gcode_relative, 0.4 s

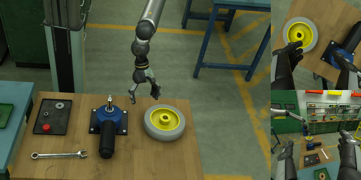R 559 -123 552, 2 100 -7, 100 -1 8, 126, tips 0 -75 145, 23 74 147, 0 74 147, -23 74 147. L 428 600 182, 21 23 -95, 59 -81 -6, 83, tips 0 56 146, 23 -45 147, 0 -45 147, -23 -45 147. Camera 1364 672 1108, -72 -9 -69, -21 97 9

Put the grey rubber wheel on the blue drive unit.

T1 G91 G1 X0.0 Y0.8 Z0.0
T2 G91 G1 X-5.3 Y67.1 Z-39.4 A-7.9 B7.5 C0.7 S68.5
T2 M100 (thumb) 0.0 -3.7 -0.5
T2 M100 (index) 0.0 0.5 0.0
T2 M100 (middle) 0.0 0.5 0.0
T2 M100 (ring) 0.0 0.5 0.0
